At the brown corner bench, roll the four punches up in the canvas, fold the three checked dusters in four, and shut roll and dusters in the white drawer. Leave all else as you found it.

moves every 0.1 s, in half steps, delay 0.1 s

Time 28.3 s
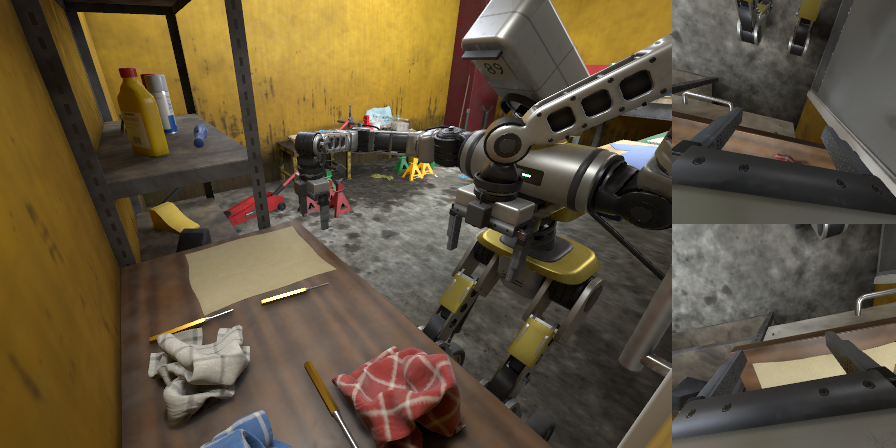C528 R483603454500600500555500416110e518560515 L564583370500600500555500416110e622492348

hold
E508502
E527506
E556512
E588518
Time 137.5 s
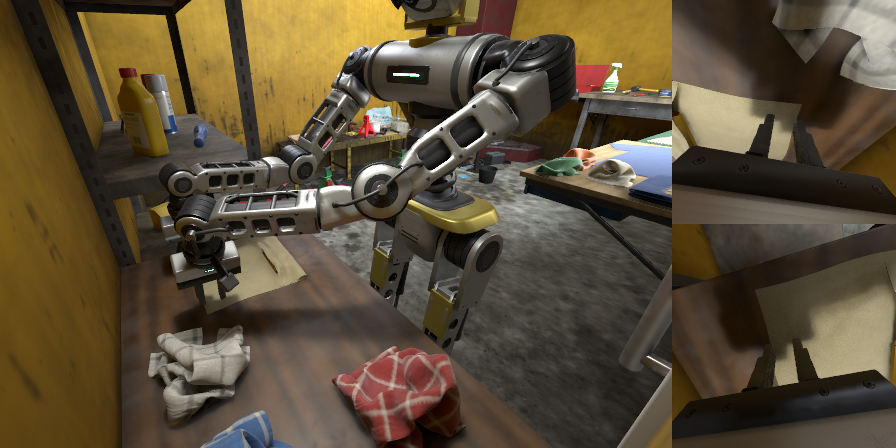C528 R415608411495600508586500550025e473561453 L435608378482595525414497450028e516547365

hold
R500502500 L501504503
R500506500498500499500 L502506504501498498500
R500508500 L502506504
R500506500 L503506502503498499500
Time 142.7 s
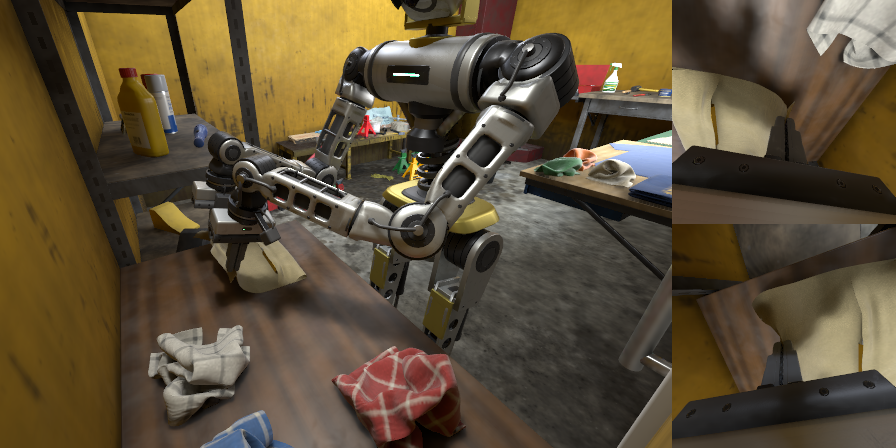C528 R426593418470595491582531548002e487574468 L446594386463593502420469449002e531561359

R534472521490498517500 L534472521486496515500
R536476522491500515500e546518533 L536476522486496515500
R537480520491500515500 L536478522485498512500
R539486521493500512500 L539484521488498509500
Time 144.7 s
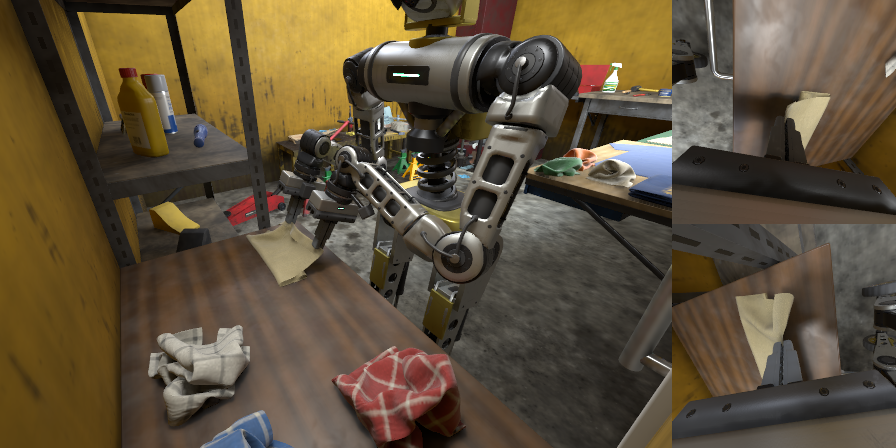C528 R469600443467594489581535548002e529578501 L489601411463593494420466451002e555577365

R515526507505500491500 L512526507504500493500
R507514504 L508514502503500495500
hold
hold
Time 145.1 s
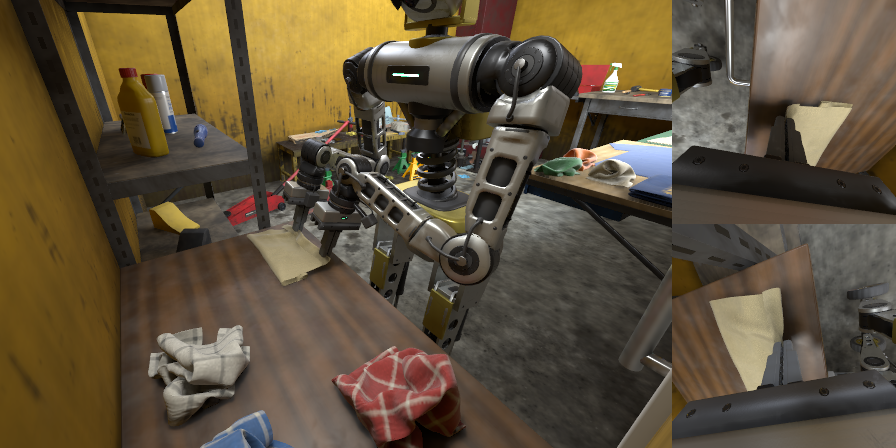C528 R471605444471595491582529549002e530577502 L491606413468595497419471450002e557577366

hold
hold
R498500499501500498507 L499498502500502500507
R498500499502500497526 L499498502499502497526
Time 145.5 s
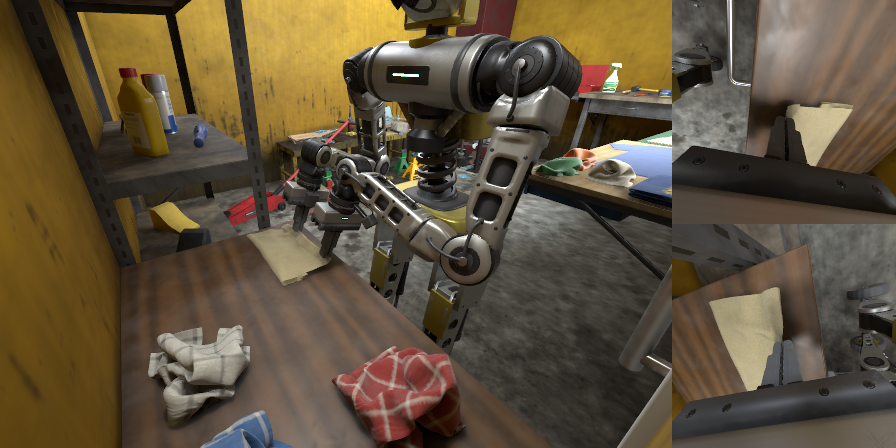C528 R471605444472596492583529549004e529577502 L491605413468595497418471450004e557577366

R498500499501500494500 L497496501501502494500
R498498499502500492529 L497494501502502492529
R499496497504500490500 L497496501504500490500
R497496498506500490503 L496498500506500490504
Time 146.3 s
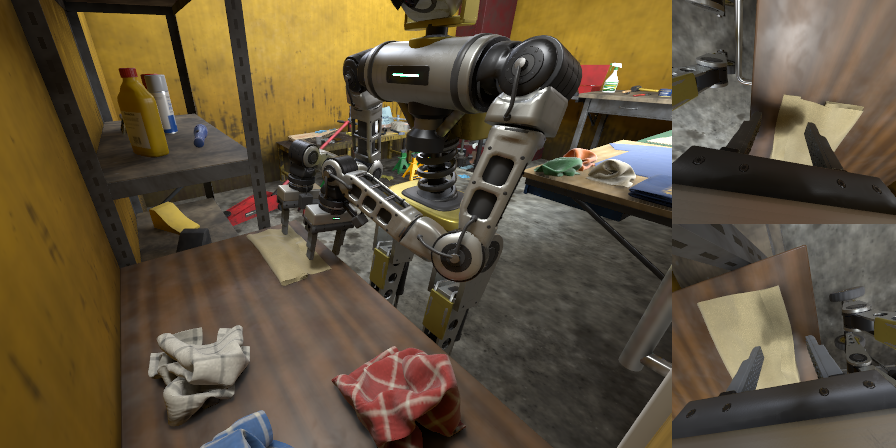C528 R471606444485599498585514550060e523580496 L490606413481598504414486450060e553576367

R507516504504502493500e507500493 L505516508504500493500
R510510506 L511510509
R515506509 L516506512
R520504513 L520504513
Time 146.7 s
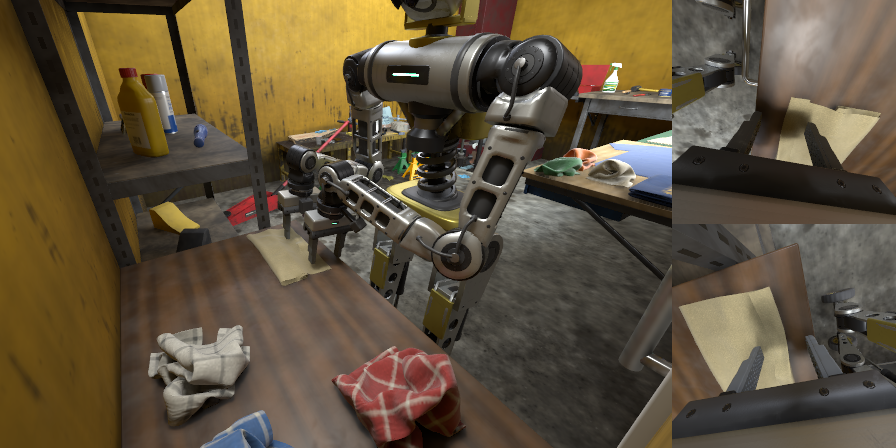C528 R473610445489599501586509550060e524580494 L492610415485599507414490450060e554577369

R519504514501498503500 L519504512499500502500
R516504512 L517504510
R517504510498500503500 L517504510498500503500
R517504510495500504500 L517504510497500505500
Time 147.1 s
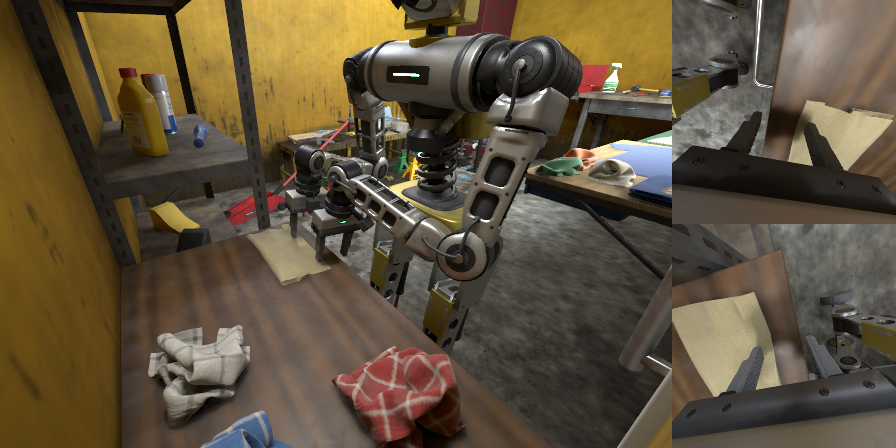C528 R477610448488599501586510550060e528578499 L496610418484599506414489450060e556578369

R517504510497500505500 L515504509497500505500
R515504509497500505500 L515502509497500505500
R515502509497500505500 L515502509498500503500
R514502511497500505500 L514502511498500503500
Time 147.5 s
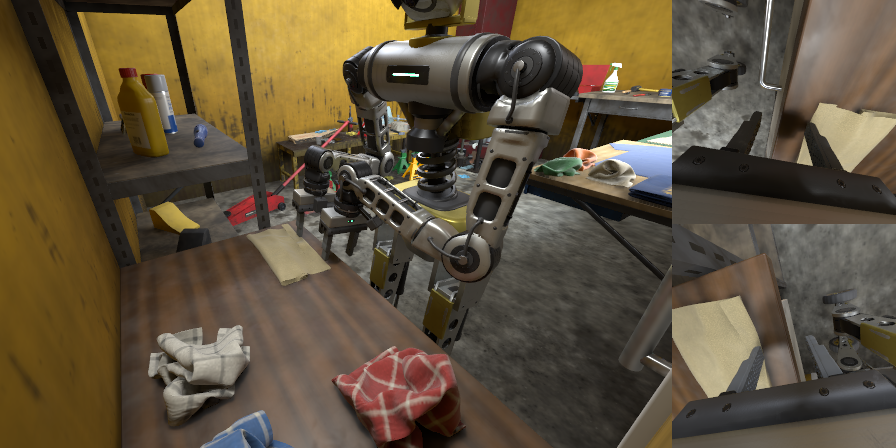C528 R481611450483599498585515550060e535575505 L500611420480598503415484450060e560579370

R512502507 L513502510498500503500
R509502505499500502500 L509502505498500503500
L503502502
R502500501 L502500501
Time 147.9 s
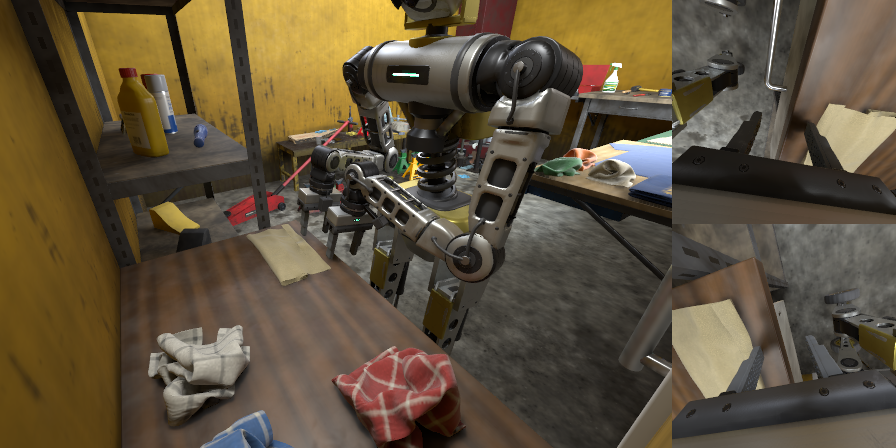C528 R483612452482598497585517550060e537573508 L502611422478597502415482450060e561579370

hold
hold
R498492499501500498505 L498492499499498497504
R497484498501500498512 L496486500499498494511
R490484496500500496500 L488484497499500494500
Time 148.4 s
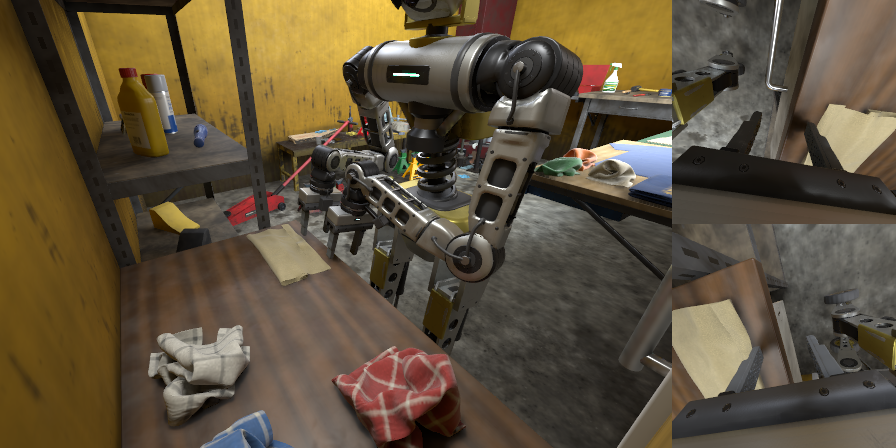C528 R483611452482598497585517550065e537573508 L502611422479598502415482450062e561579371

R487486494500500496503 L482488496499500494503
R476492493e478516475 L473492495
R468498494501500498500e475514475 L469498493499500497500
R474502496 L476502493
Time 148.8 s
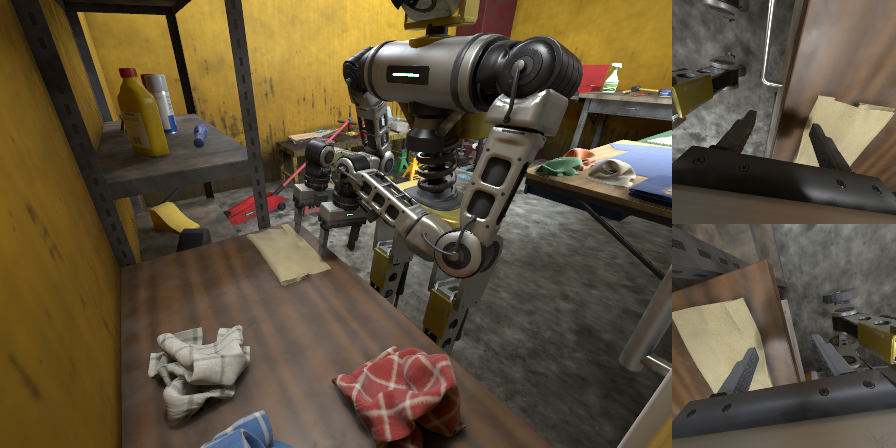C528 R479608450484599498585515550075e531577503 L497608421482598501415485450074e555578373

R487506499 L488504497
R496510500 L496510500
R500514500 L500514500
R500516500 L501514498
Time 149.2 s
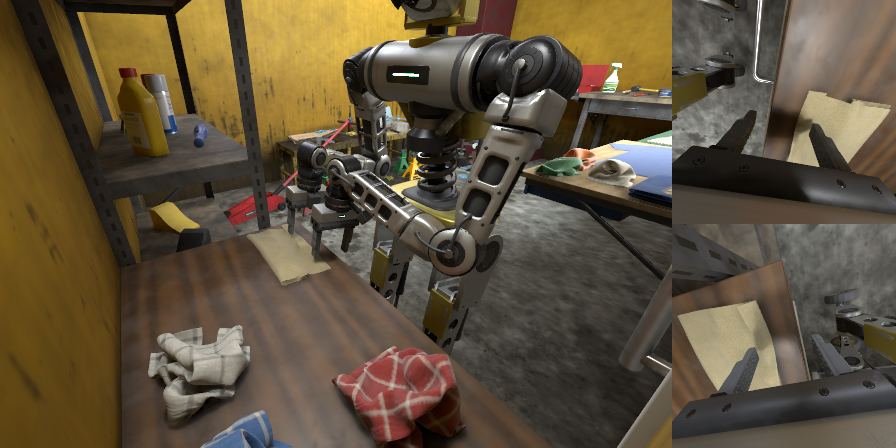C528 R476610450485599498585514550075e530577502 L494610420483599501415486450074e554577373

R500512500 L500512500
R500506500
R500502500 L500502500
hold
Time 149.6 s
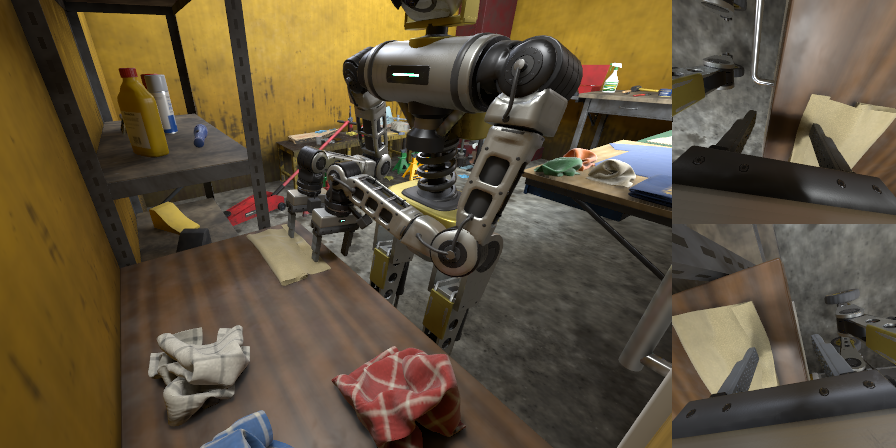C528 R476612450485599498585514550075e531577503 L494612420483599501415486450074e554578372

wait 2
L500502500
R500502500
L500504500
hold
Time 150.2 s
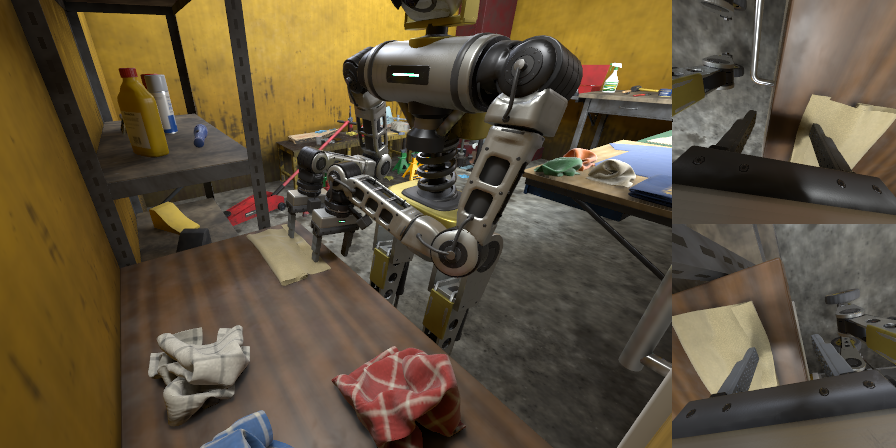C528 R476612450485599498585514550075e531577503 L494612420483598501415486450074e555578372

L500504500
hold
R503502502 L505504503
R509502505 L509504505
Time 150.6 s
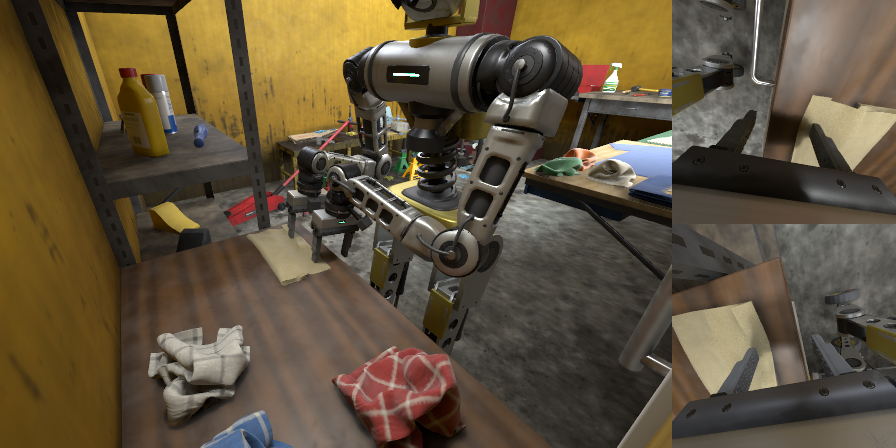C528 R476612450485599498585514550075e531577503 L494613420483598501415485450075e555578372

R512502507 L512504507
R512502507 L512504507
R510502506 L512506507
R510502506 L513506506
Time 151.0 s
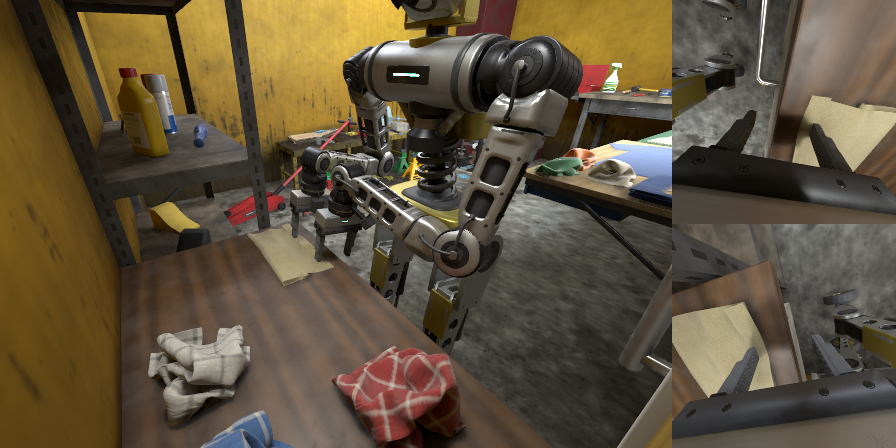C528 R478612451485599498585514550075e533575505 L496613422482598501415485450075e556578373

R510502506 L515506507
R510502506 L515506507
R510502506 L515506507
R510504506 L515506507
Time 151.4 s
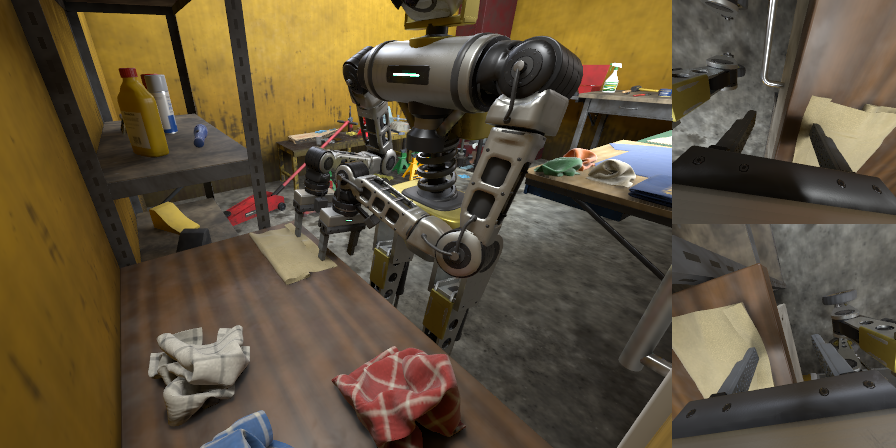C528 R481613453484599498585515550075e536574507 L499613423482598500415484450075e558579373

R512504507 L514506508
R512504507 L514506508
R512504507 L514506508
R512504507 L515506507
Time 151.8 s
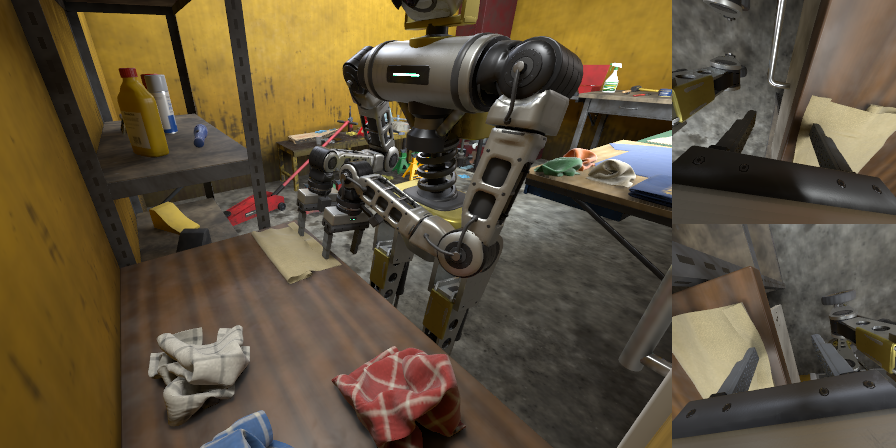C528 R483613454484599497585515550075e537573509 L501613424482598500415484450075e558579374

R514504508 L515506507
R514504508 L515506507
R512504507 L515506507
R510504506 L515506507
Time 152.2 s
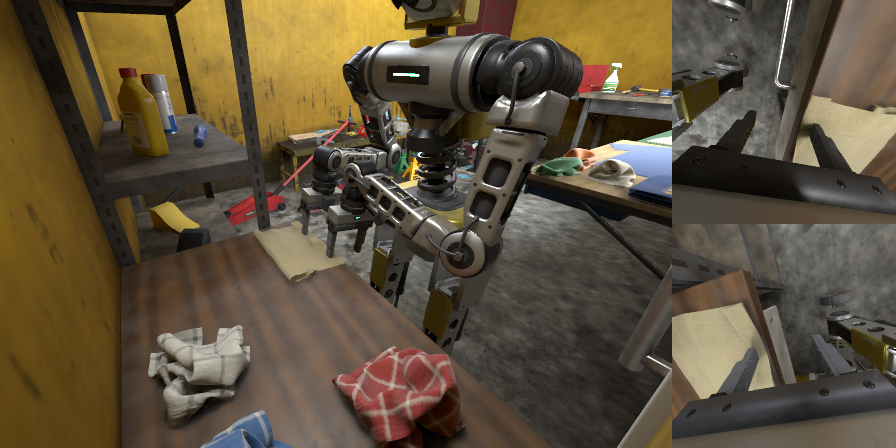C528 R485613456484599497585515550075e540570511 L503613426481598500415484450075e560579374

R509504505
hold
hold
hold
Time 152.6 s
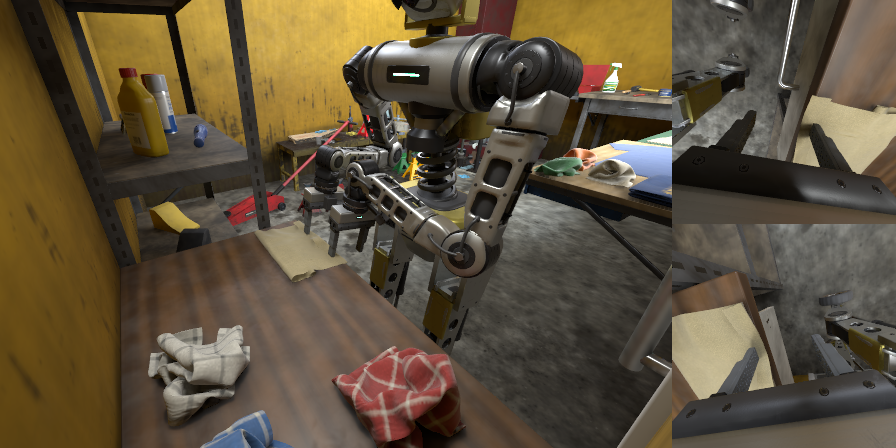C528 R486613456484599497585515550075e541570512 L504613426482598500415484450075e561580375

hold
hold
hold
hold
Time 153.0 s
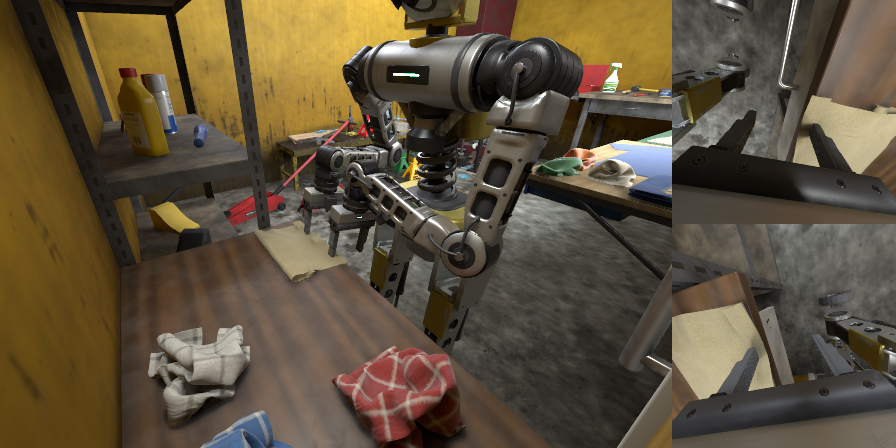C528 R486613456484599497585515550075e541570512 L504613426482598500415484450075e561580375

hold
hold
hold
hold
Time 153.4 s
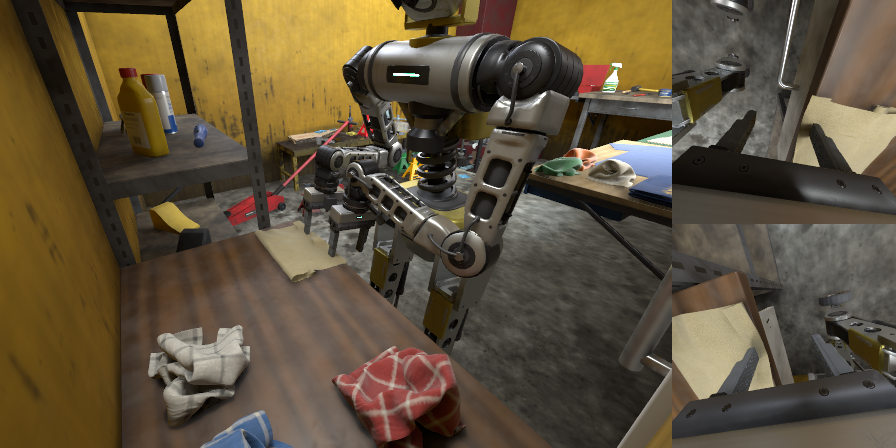C528 R486613456484599497585515550075e541570512 L504613426482598501415484450075e561580375

R500498500 L504500500
R498492499 L503494499
R496484495502500501503 L499484497
R494478491501500503506 L496476491500498500495
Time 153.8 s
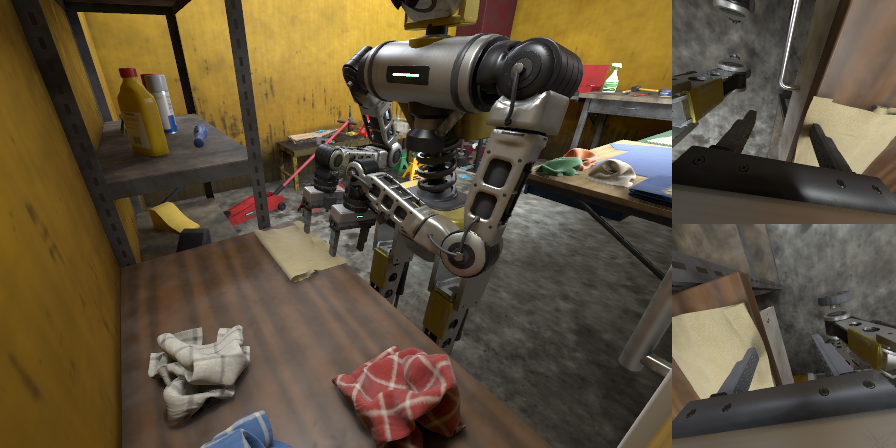C528 R486611456484599498585514550075e540570512 L505612426483598501415485450074e561580375

R485476479499500502500 L491476473499498502500
R474478465497500501504 L483480452496500502495
R468482450 L473482429493500503500
R464486440498500499504 L467482416494500501495
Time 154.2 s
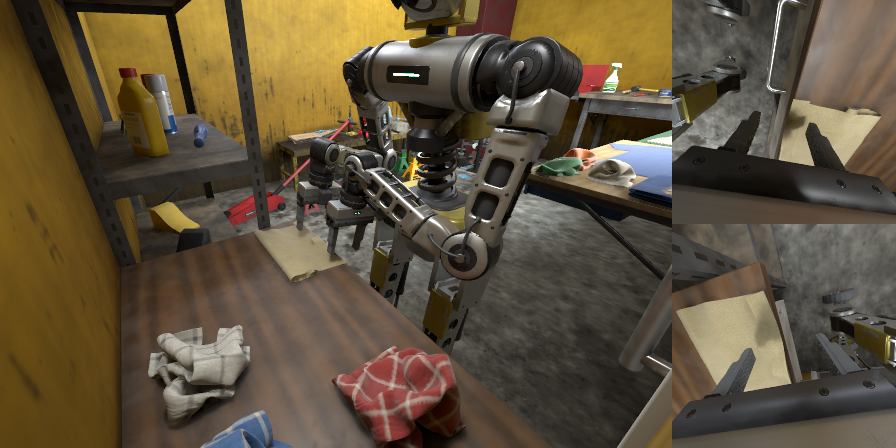C528 R482607450483599497585516550085e536574507 L502607419481598499415483450064e559579372

R465490439 L464484414496500502500
R471494444498500499500e465520439 L463488419496500502497
R476496452 L462490425
R478500456 L463490430500500500497
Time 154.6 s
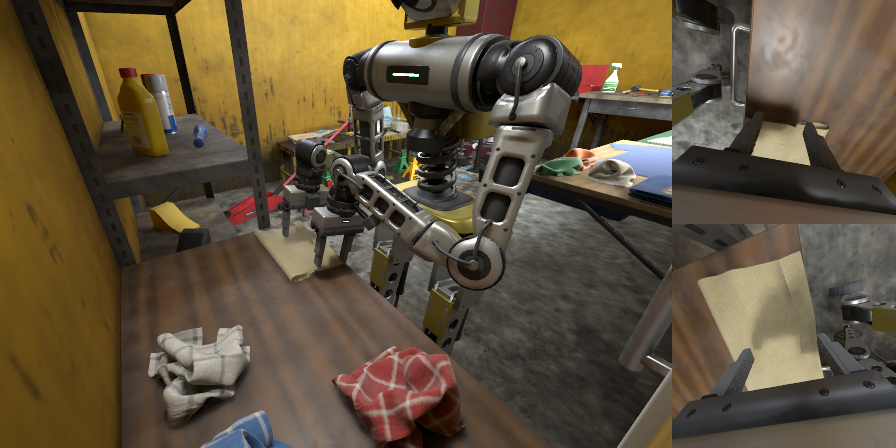C528 R475605438484599496585516550089e526580492 L494603400480598496415480450056e558576361

R479502459499500497500 L461490434
R482500461499500497503 L459492433499500502497
R484500462 L458492434
R485502463501500498500 L455492435500500500497
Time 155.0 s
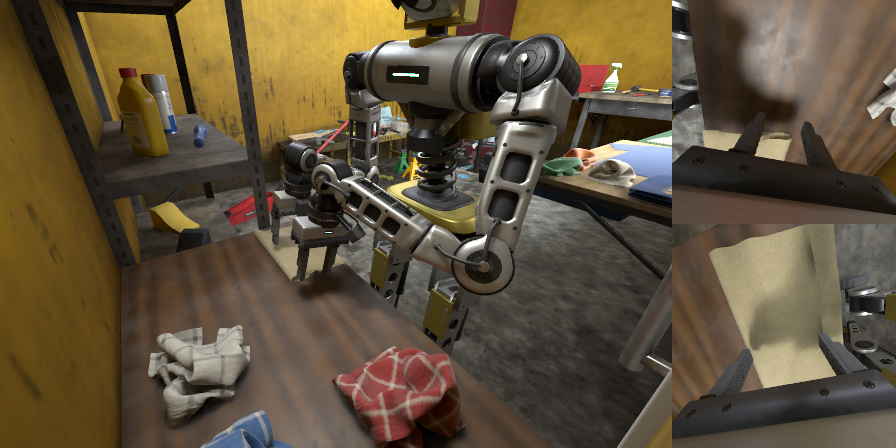C528 R470605428485599496585515550092e518582481 L484601384479598496416480450050e554571351

R487502464499500497500 L453494436502500501500
R488502467 L454498437
R492502474 L463498449
R496502483500500500500 L473498464
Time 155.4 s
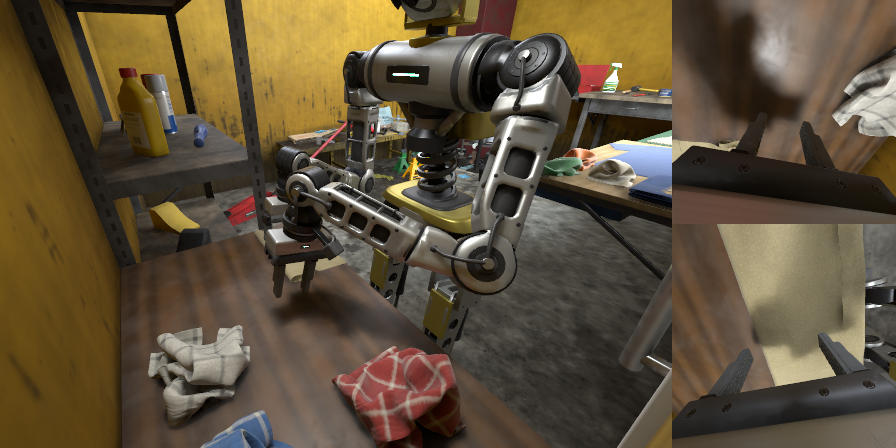C528 R468605420486599496586514550092e514582475 L475600370479598497416481450047e551567347

R498502492 L484500483
L496500495500498500497
hold
hold
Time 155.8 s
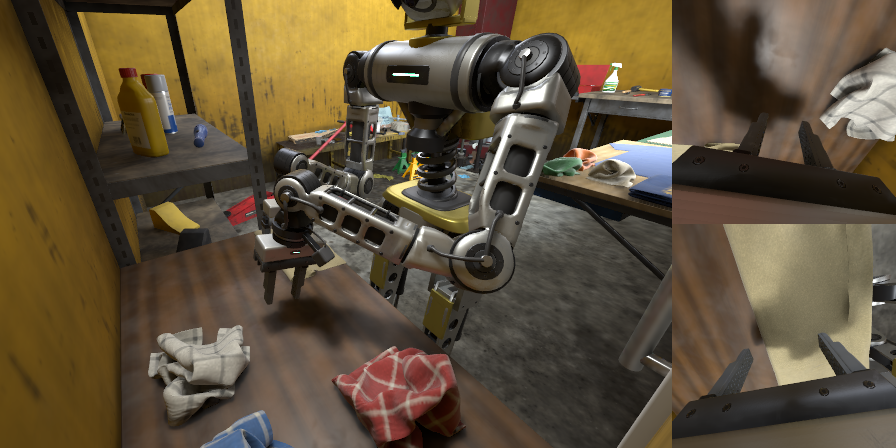C528 R467605419487599496586514550092e514582474 L473600368479598497416480450044e550566346

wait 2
R499502502499500497500
R499506502500500496500
R500508500501498494500
R500510500501498494500
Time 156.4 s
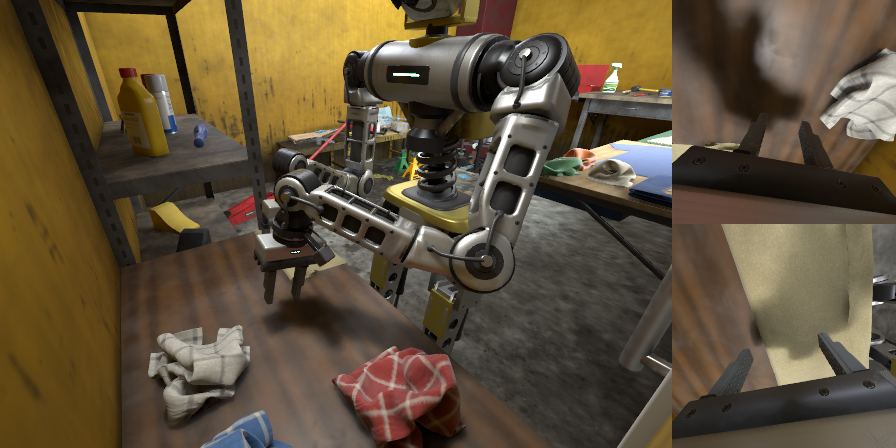C528 R467606420489599496586512550092e514582473 L473600368479598497416480450044e550566346

R498510499500500496500
R498510499500500496500
R499510502501498494497
R499510502501498494500
